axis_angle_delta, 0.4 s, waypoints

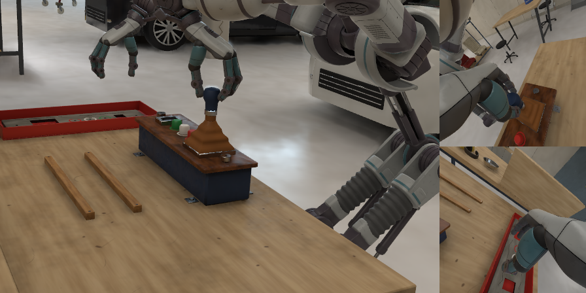R 816 -249 196, 1 0 -100, 98 19 1, 79, tips 21 8 153, 30 108 155, 5 108 155. L 656 271 254, 1 0 -100, 85 -52 0, 36, tips 21 -29 153, 31 -85 155, 6 -85 154. Base. Camera 1107 1713 606, -30 -90 -31, -95 30 6

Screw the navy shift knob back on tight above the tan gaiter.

right position: 0.0 -0.1 0.0; thumb: 0.0 0.0 0.0; index: 0.0 0.0 0.0; middle: 0.0 0.0 0.0
left position: 0.0 -0.1 0.0; rotation: -0.04 0.04 1.00 2.0; gripper: 3.8; thumb: 0.0 0.1 0.0; index: 0.0 -0.1 0.0; middle: 0.0 0.0 -0.1
base: 0.0 0.0 0.0
